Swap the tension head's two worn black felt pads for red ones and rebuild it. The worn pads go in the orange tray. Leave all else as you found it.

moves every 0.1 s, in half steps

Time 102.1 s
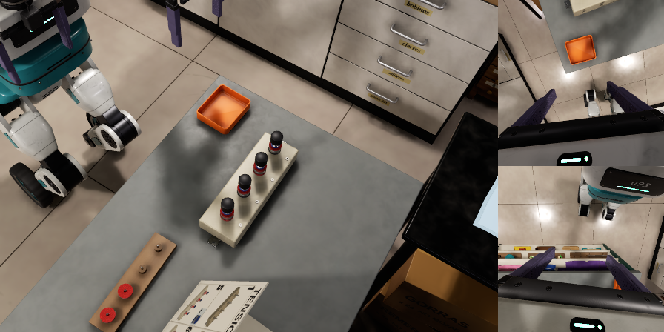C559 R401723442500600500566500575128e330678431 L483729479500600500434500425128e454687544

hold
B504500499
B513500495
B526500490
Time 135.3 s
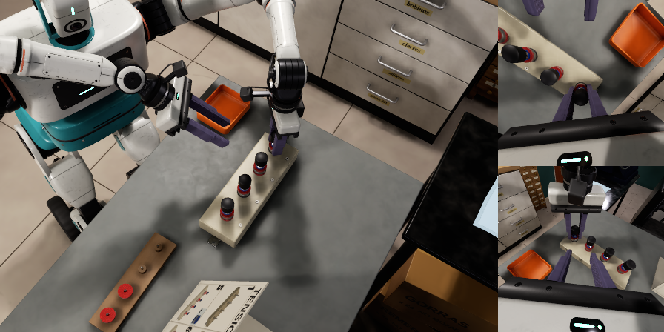C559 R502748416574567496495500400046e383674406 L532769422500600500471500596030e523708497

L500490498500390498500
L500494500500398500500
L500500500500436500500
hold
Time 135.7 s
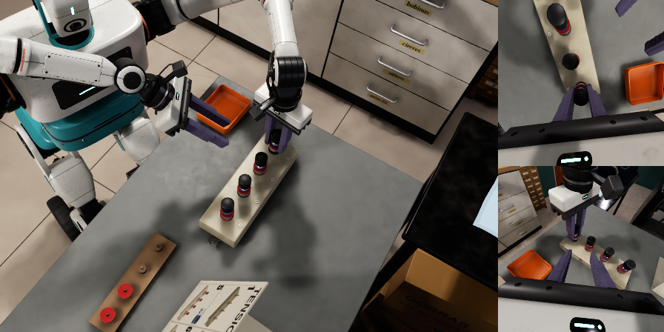C559 R501748416574567496495500400046e383674406 L532768422500600500422500563030e522704497

hold
hold
L500490500
L500482500
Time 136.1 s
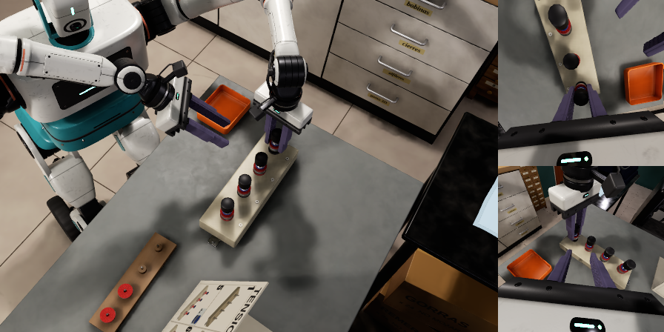C559 R501748416574567496495500400046e383674406 L532767422500600500422500563030e521704496

Re500510480 L498486500
Re502520458 L500494500
Re504524448
R500500500e507528444
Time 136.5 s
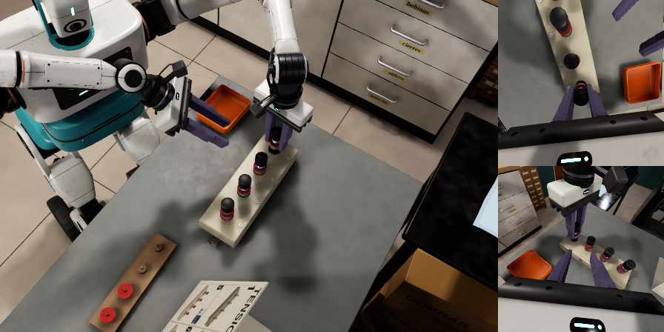C559 R501748416574567496495500400046e384678398 L532765422500600500422500563030e521704496

Re509534443
Re509542443
Re513546444
Re515550444
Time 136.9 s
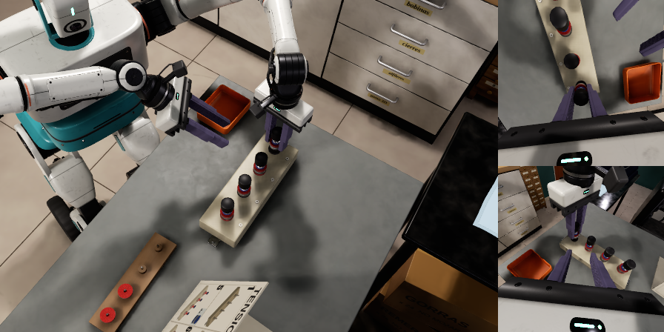C559 R501748416574567496495500400046e386686386 L532765422500600500422500563030e521704496

Re518554449
R506500501e521544466 L500488500
R518502504e522522490 L500466500
R537506507 L500448500
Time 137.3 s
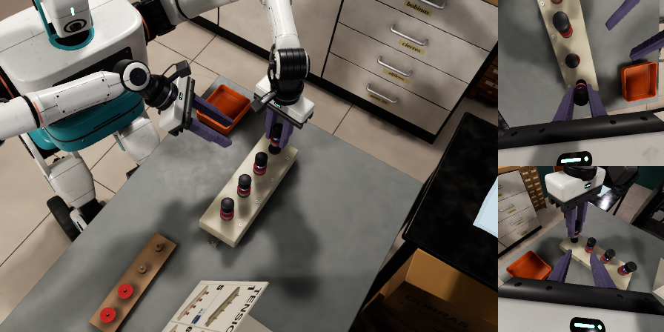C559 R504749417574567496495500400046e390695378 L532760422500600500422500563030e520703496

R557510511 L504444501
R575512515 L524456511
R583512515 L556476526
R583514515 L580492537e508508512
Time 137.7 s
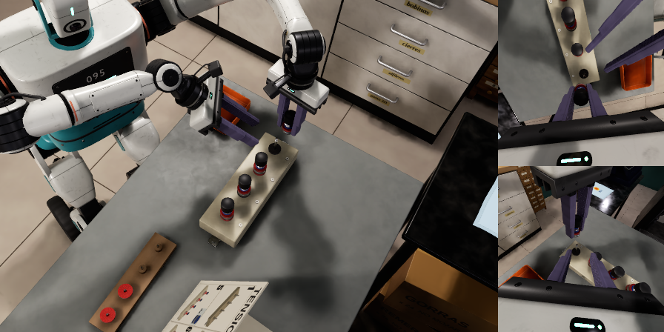C559 R521751420574568496495500400046e404699384 L540752426500600500422500563030e519701496

R581512514 L590500539e509510508
R565508511 L584500537
R543506509 L573500533
R524502505 L554500523
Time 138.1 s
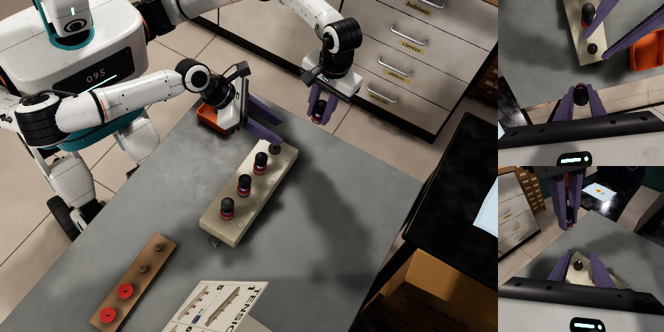C559 R533753422574568496495500400046e415705391 L558752434500600500422500563030e521704497

L536500515
L519500508
hold
hold
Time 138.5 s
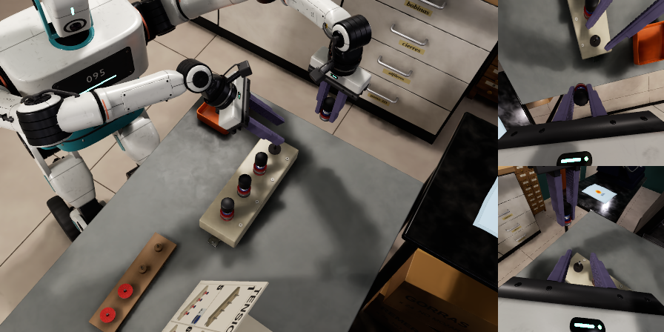C559 R534753422574567496495500400046e416705392 L562753435500600500422500563030e522705496

hold
hold
hold
R500510498
R502522498
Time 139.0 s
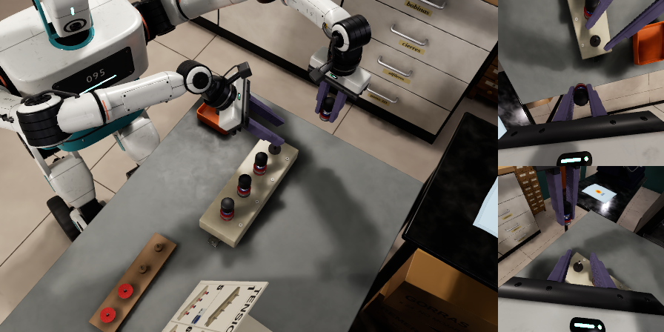C559 R534755422574567496495500400046e416706391 L561752435500600500422500563030e522705496

R502538500
R500554500
R500562500
R500558500
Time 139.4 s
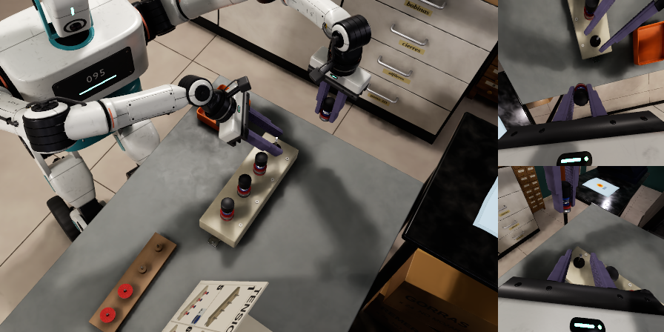C559 R534767422574567496495500400046e418709390 L561752435500600500422500563030e522705496

R500542500
R500524500502502500460
R500510500500500500460
R500504500500500500460
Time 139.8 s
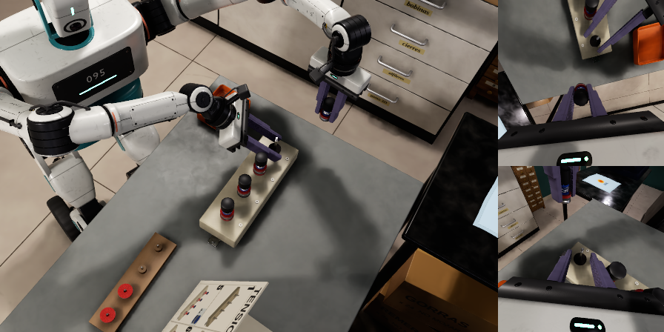C559 R534771422574567496495500400046e419711390 L561752435500600500422500563030e522705496

R498500500500500500500
hold
R500498498500500500470
R500500498500500500500
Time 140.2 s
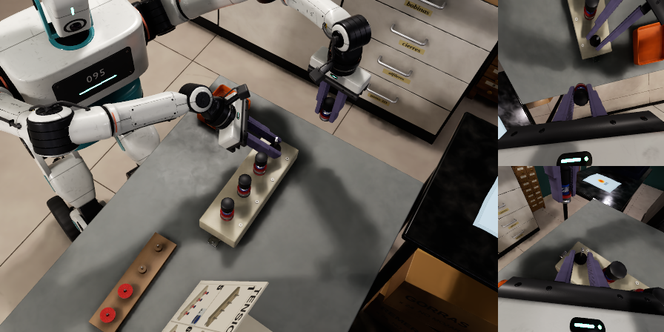C559 R534771422574567497495500400029e419711390 L561752435500600500422500563030e522705496

hold
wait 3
R500486498e496488507
R500468498e495484507
R500448498
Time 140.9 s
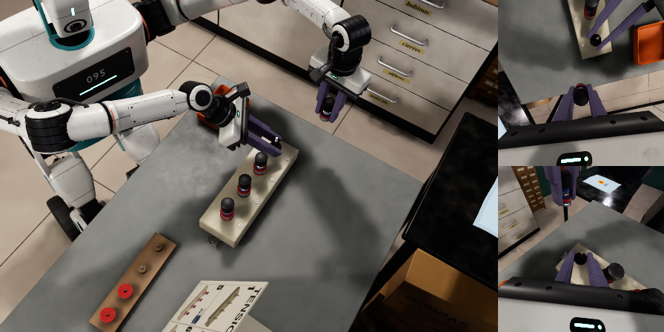C559 R534768422574567497495500400029e418709391 L562753435500600500422500563030e522705496

R500436500
R495434505498496502500
R485438515497490504500
R469462533499480506500
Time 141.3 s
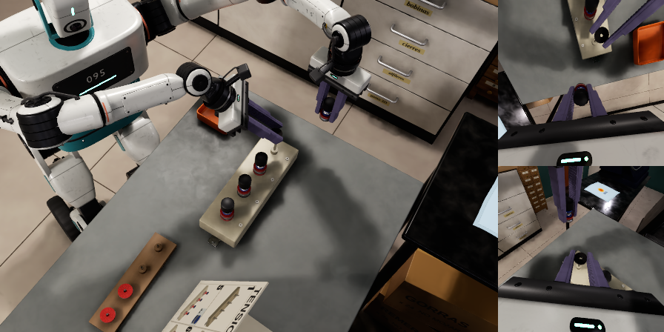C559 R533756422574568498498499400029e416706391 L561752435500600500422500563030e522705496

R458486549498472508500
R451500551496468507500
R449502553496466509500
R451500551498466510500
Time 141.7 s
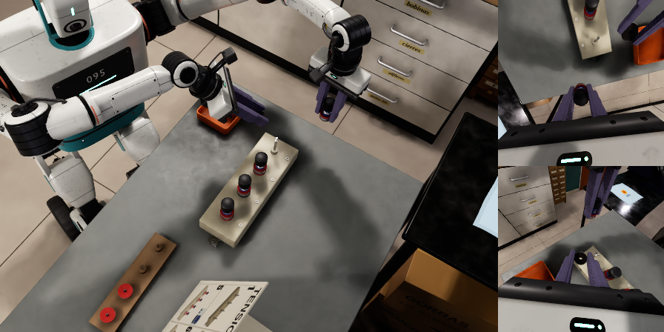C559 R522753434568572513522497403029e412706386 L561752435500600500422500563030e522705496

R451502551498466512500
R449502551498466510500
R449502551498468510500
R449502551498468510500
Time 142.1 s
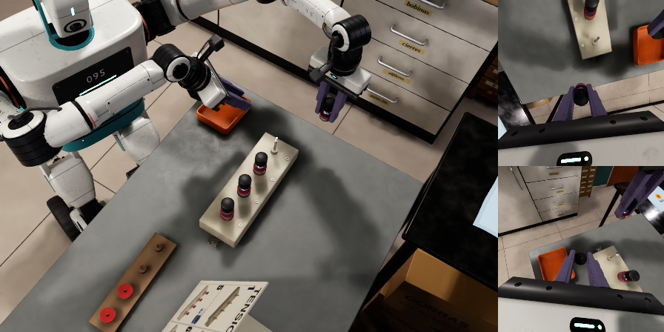C559 R511753445557577528546498411029e411709383 L561752435500600500422500563030e522705496

R449508549496468509500
R452526543496470509500
R460540539498474508500
R475542524499484506500
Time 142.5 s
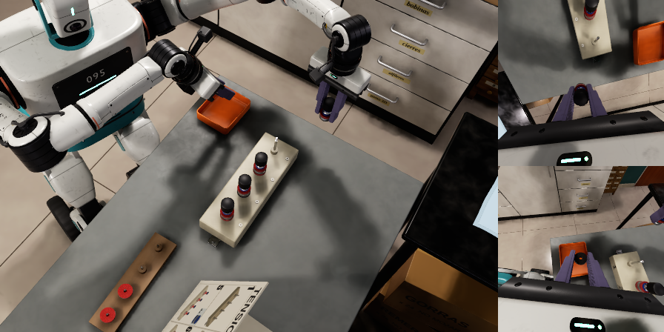C559 R500758455544581538565499424029e413712382 L561752435500600500422500563030e522705496

R490534508
R500520502
hold
hold
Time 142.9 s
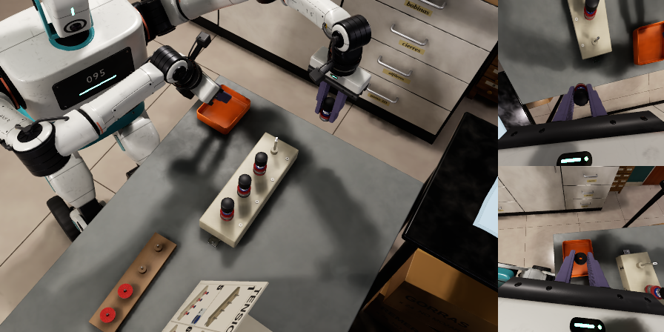C559 R499763457542582538567500426029e414714382 L561752435500600500422500563030e522705496

hold
R500510500
R500522498
R498540498e500512492
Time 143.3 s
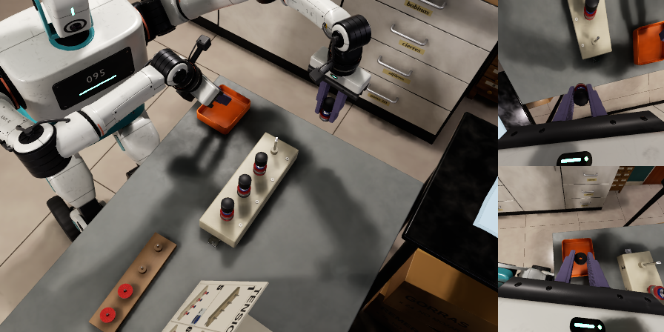C559 R499766456542582538567500426029e414715381 L561752435500600500422500563030e522705496

R501556496e500518490
R500564498e504524491
R500562500e504524493
R498546500e501516494
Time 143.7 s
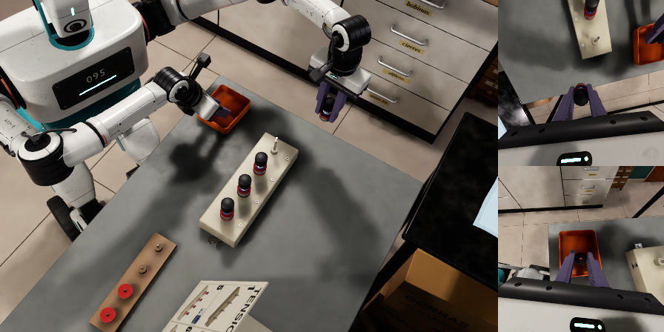C559 R499780456542582538567500426029e415720380 L562753435500600500422500563030e522705496

R500528500502500500510e501510496
R500512498e500504498
Re500500500
R500500500498500500500
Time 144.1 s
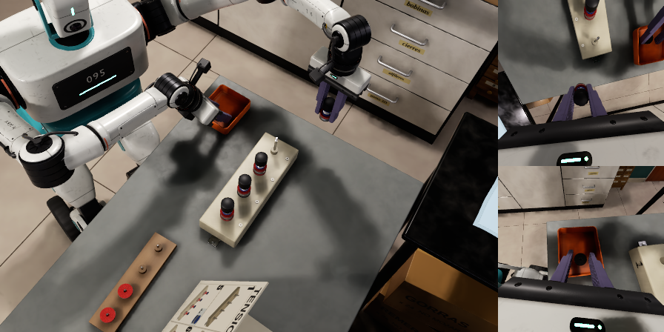C559 R499782456542582539567500426039e415721379 L561752435500600500422500563030e522705496

hold
hold
hold
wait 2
R500484500
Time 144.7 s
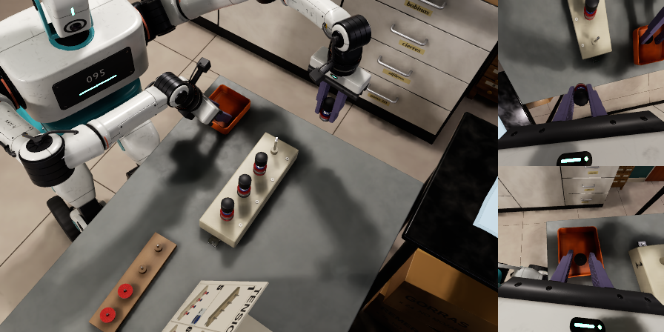C559 R499782456542582538567500426039e415721380 L561752435500600500422500563030e522705496

R500464500
R500436498
R498414491500502500507
R488414469500506498500
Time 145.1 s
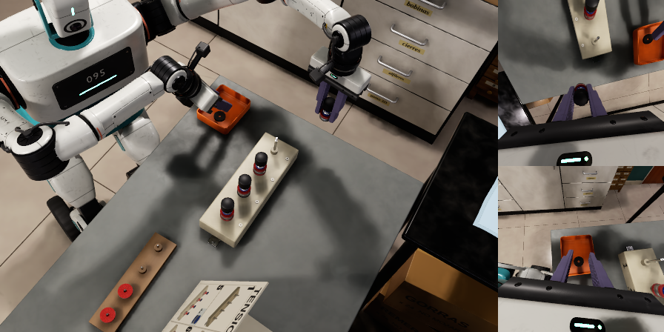C559 R499769455543582538567500425039e413716380 L562752435500600500422500563030e522705496

R477430442503512496500
R469462420503516496500
R464490407501518496500
R462500403501520496500
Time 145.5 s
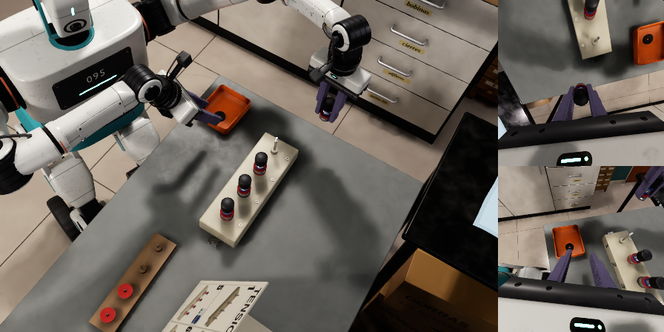C559 R491759436551580533556498417046e399713371 L561752435500600500422500563030e522705496

R462502403501520496500
R462504403501520496500
R461504400501520496500
R461504400501520496500
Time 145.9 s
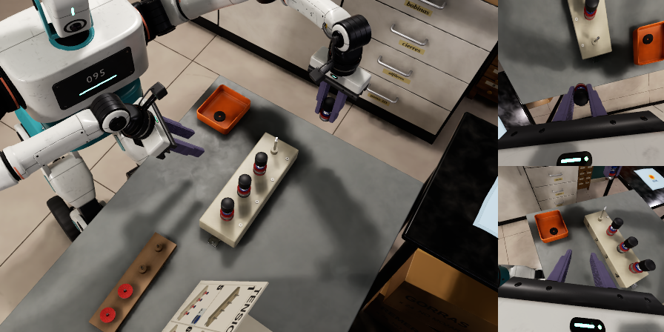C559 R483760414559577525542498409046e380716361 L561752435500600500422500563030e522705496

R461504400501520496500
R462504403503520496500e420516484
R463502401501520496500
R461502400501522496500
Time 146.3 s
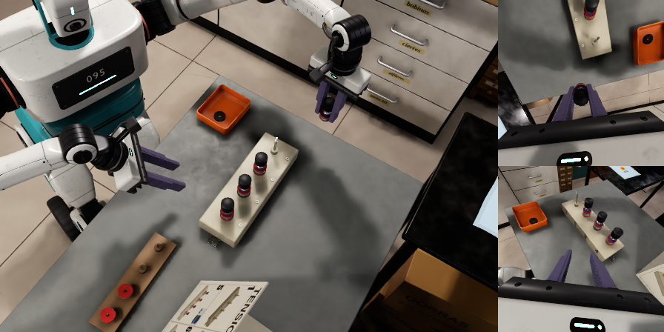C559 R474760391565574516527498404046e362721357 L561752435500600500422500563030e522705496

R459504400501522496500
R461504400501520496500
R461502400501520496500
R461502400501520494500
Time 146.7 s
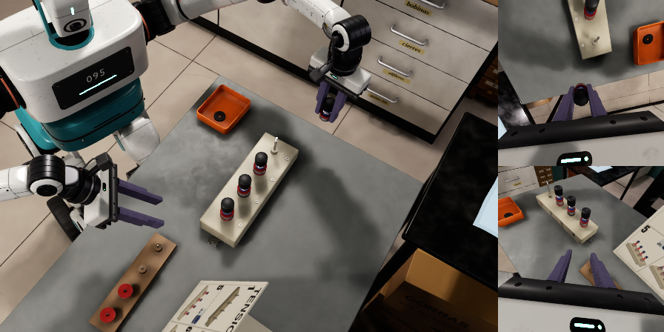C559 R465761369570572507511498401046e346727357 L561752435500600500422500563030e522705496

R461502400501520494500
R461502400501522496500e455512511
R460502402501522496500e459510512
R460502402501520496500e463514511
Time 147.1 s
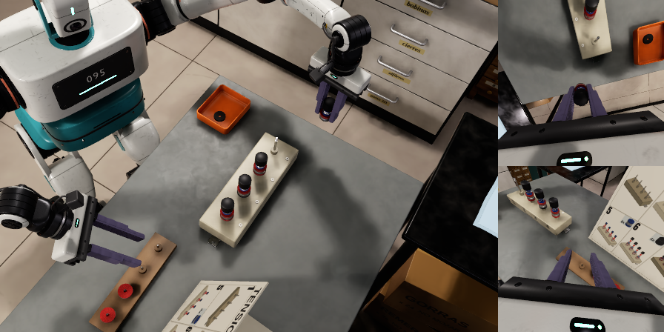C559 R456761347573569496495499400046e335731359 L561752435500600500422500563030e522705496

R463504409501518496500
R473502431501514496500
R482500456500510498500
R492500480
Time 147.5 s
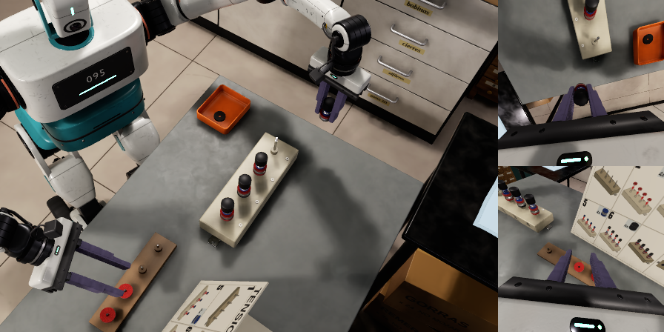C559 R451762334574567490487500401046e331734360 L561752435500600500422500563030e522705496

hold
R500500500
hold
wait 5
R502508502
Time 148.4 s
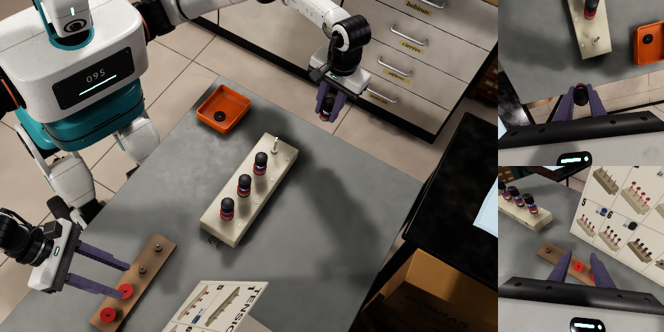C559 R451762333573567490486500401046e331734361 L561752435500600500422500563030e522705496

R502518502
R500536500
R500552500500502500500
R500558500
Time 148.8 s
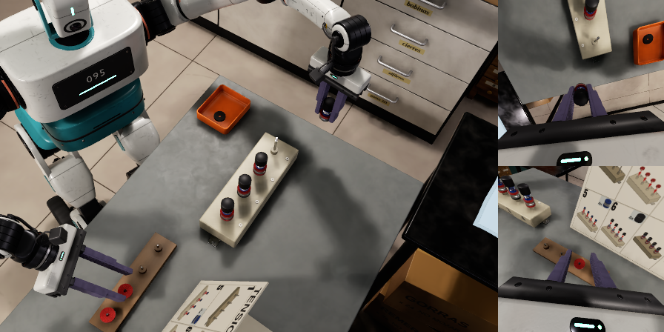C559 R451771333573567489485500401046e330736361 L561752435500600500422500563030e522705496

R500554500
R500538500
R500524500500500500460
R500512500500500500460
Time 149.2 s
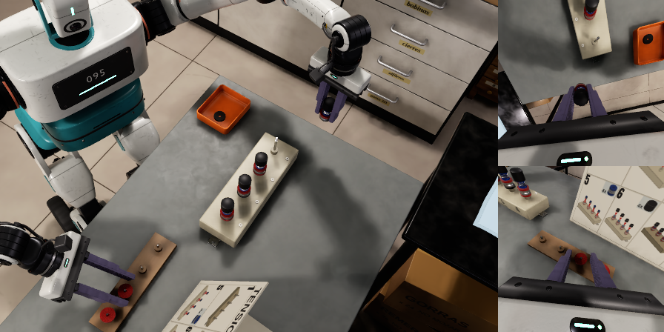C559 R451778333573567489485500401046e329739361 L561752435500600500422500563030e522705496

R500504500500500500460
hold
R500498500500500500469
hold
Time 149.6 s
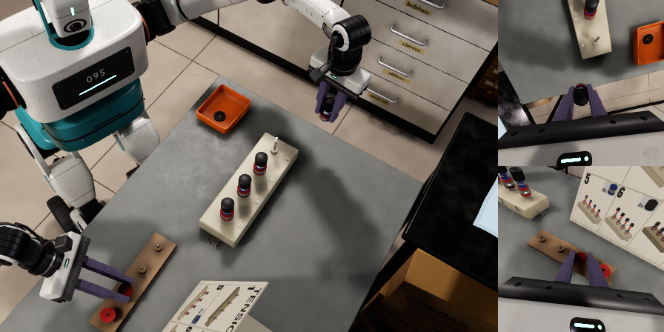C559 R451779333573567489485500401029e329739361 L561752435500600500422500563030e522705496

hold
R500500500
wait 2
R500490500
R500476500
R500452500
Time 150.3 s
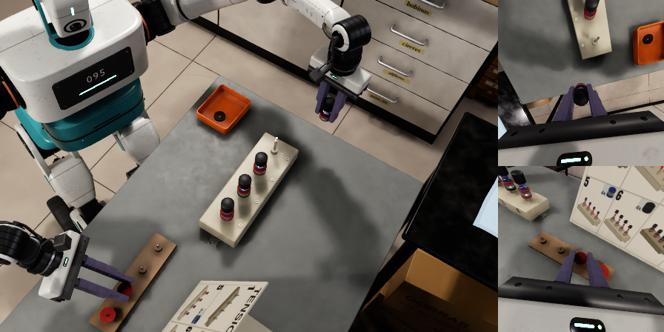C559 R451776333573567489485500401029e329738361 L561752435500600500422500563030e522705496

R502432502e504474501
R510418512
R524412525500498500500
R544432546
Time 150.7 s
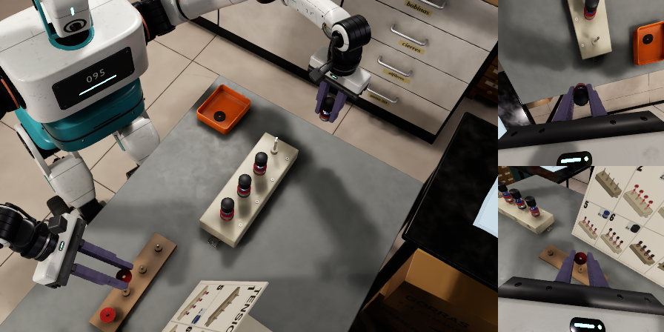C559 R453761335574567489486500401029e333732360 L561752435500600500422500563030e522705496

R561460563500498500500
R571482573e553468490
R572494576500498500500e559468491
R572500578e565472493
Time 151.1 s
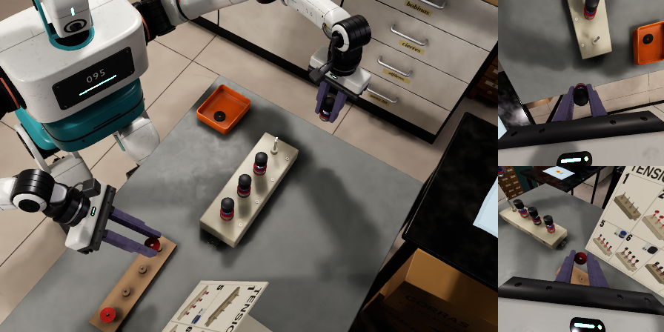C559 R468753352573567491487500401029e346725358 L561752435500600500422500563030e522705496

R572500578500496498500e568472497
R572500578
R572500576500498500500
R572500576500498500500
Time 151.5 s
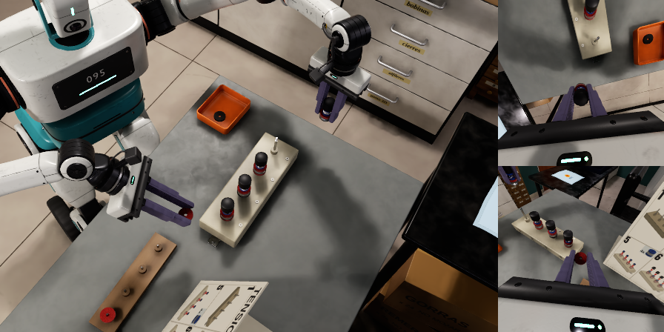C559 R485754369573568492489500401029e363719358 L561752435500600500422500563030e522705496

R572500578500496498500
R572498578
R572498578e584476529
R572498576498498500500e583476535
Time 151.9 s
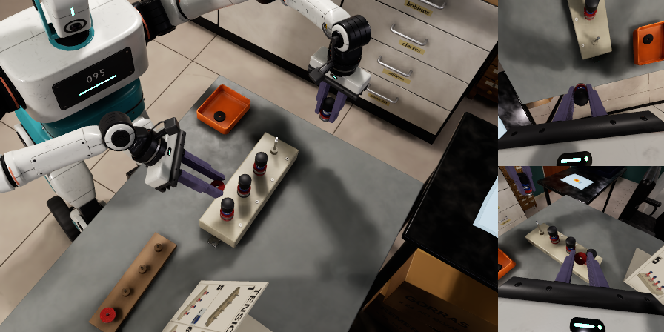C559 R501753387574567493491500400029e382714363 L561752435500600500422500563030e522705496

R571500575498496500500e582484539
R571500575500496498500e579490542
R572500578e578492548
R572498578500498498500
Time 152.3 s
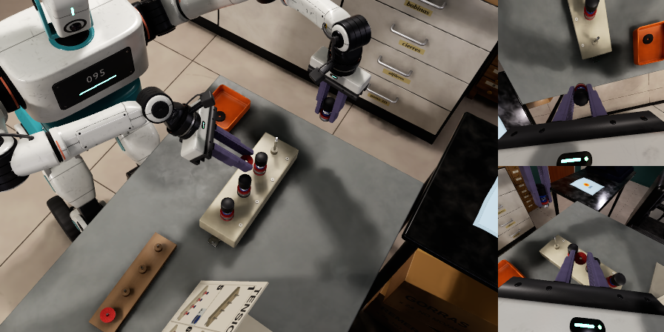C559 R517754404574568495493500400029e401711373 L561752435500600500422500563030e522705496

R571498575
R562500566500498498500
R552500555
R535498538500498498500
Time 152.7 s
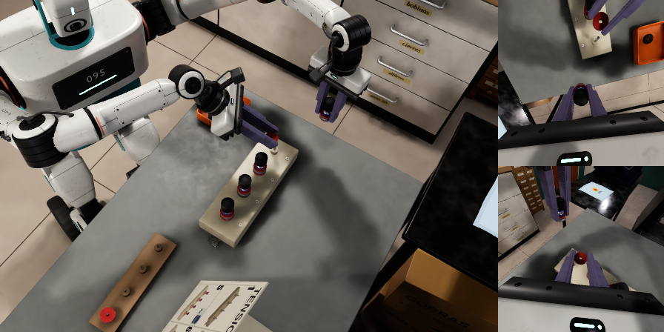C559 R531754419574567496494500400029e415711386 L561752435500600500422500563030e522705496

R520500522
R510500510
hold
hold
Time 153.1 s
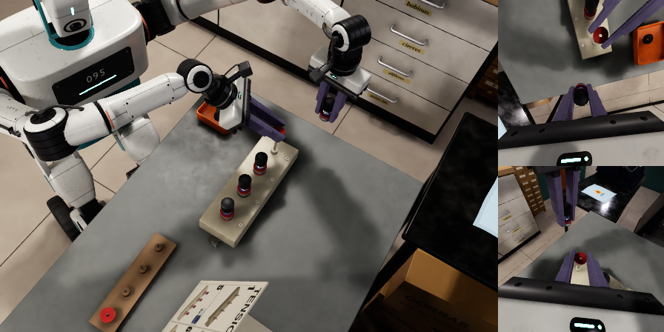C559 R534754422574567496495500400029e418712388 L561752435500600500422500563030e522705496

hold
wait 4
R498508500
R498516500
R500522500
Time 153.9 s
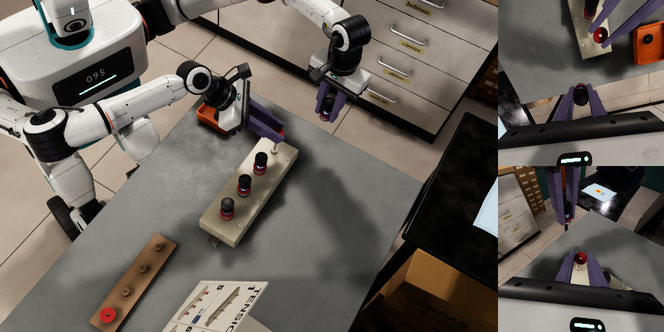C559 R534755422574567496495500400029e418713388 L561752435500600500422500563030e522705496

R500524500
R500520500
R500514500
R500508500
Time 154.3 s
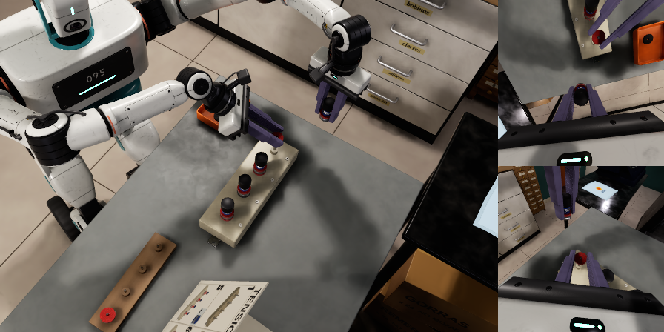C559 R534759422574567496495500400029e418714387 L561752435500600500422500563030e522705496

hold
hold
R500512500
R500524500
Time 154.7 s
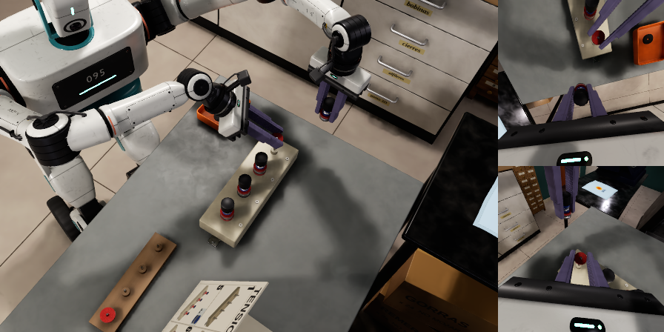C559 R534760422574567496495500400029e419715387 L561752435500600500422500563030e522705496

R500538500
R500546500
R500538500
R500526500500500500517
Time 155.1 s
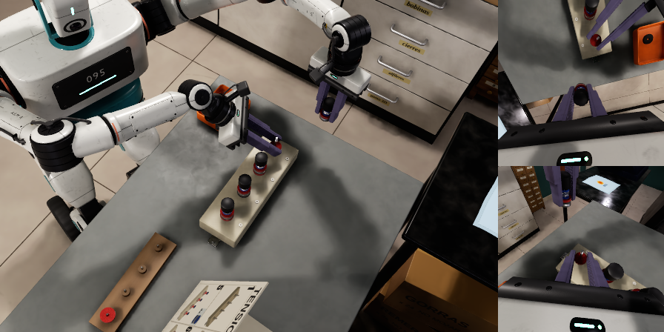C559 R534770422574567496495500400029e420718386 L561752435500600500422500563030e522705496

hold
hold
R500500500
hold
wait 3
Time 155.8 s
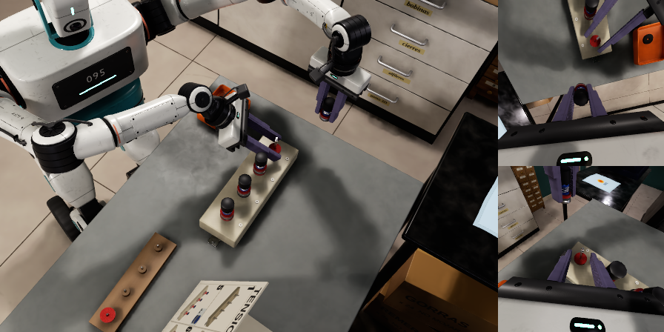C559 R534771422574567496495500400046e420719386 L561752435500600500422500563030e522705496

R500486500e497486505
R500468500
R500442502 L491498496
R496422499 L480500490
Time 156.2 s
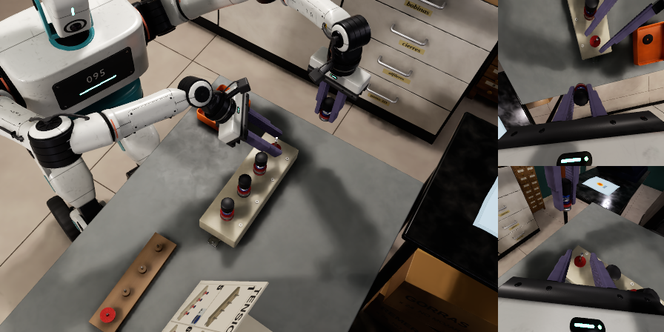C559 R534764422574567496495500400046e419715387 L561752435500600500422500563030e522705496

R483418493500504502500 L461500482
R464430485501510504500 L440500474
R438458473502520509500 L423500466500500502500
R415486465504526511500 L414500462
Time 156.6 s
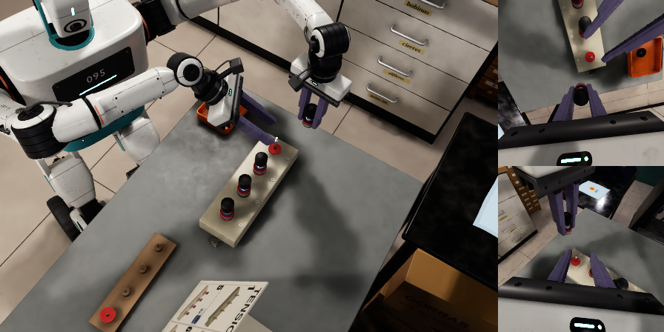C559 R528750419572569492489501401046e413707387 L551753430501600500422500563030e520703497

R406498463504528513500 L419502465e487482493
R404500462504530513500 L434500472
R404500462504530513500 L455500481
R406500463505530513500 L472502488
